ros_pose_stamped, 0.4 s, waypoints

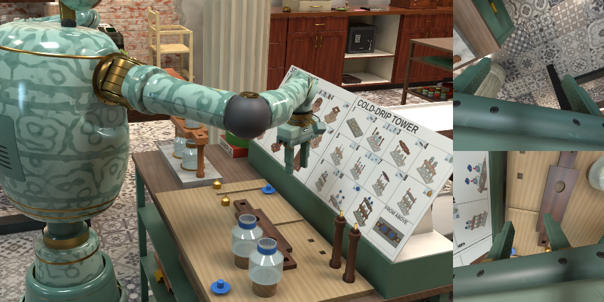R 403 -484 987, 4 -1 -100, -99 10 -4, 46. L 375 397 1064, 0 0 -100, -43 90 0, 110. Base. Camera -643 -1175 1520, 69 62 -37, 67 -74 2
right_pose: {position: {x: 0.4033, y: -0.4840, z: 0.9873}, orientation: {x: -0.671, y: 0.741, z: -0.019, w: 0.012}}
right_gripper: {position: 0.0460}
left_pose: {position: {x: 0.3748, y: 0.3973, z: 1.0639}, orientation: {x: -0.219, y: 0.976, z: -0.001, w: 0.001}}
left_gripper: {position: 0.1100}
base: {forward: 0.0000, left: 0.0000, turn_left: 0.000}

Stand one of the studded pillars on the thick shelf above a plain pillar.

right_pose: {position: {x: 0.3664, y: -0.6397, z: 0.9666}, orientation: {x: -0.529, y: 0.848, z: -0.001, w: 0.004}}
left_pose: {position: {x: 0.3750, y: 0.3973, z: 1.0638}, orientation: {x: -0.219, y: 0.976, z: -0.001, w: 0.000}}
base: {forward: 0.0001, left: 0.0002, turn_left: 0.000}
